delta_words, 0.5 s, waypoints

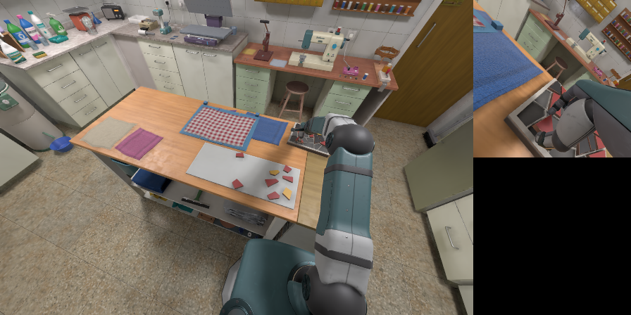R 367 718 686, -2 100 3, 28 -2 96, 22, tips 15 20 124, 15 71 126, 7 43 69. Base. Head 19 53. Camera 772, 0 80 60, 100 0 0

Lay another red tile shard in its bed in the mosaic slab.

R right 1 down 11 cw 1 close 3t499501500i501498500m500500500 B500500500
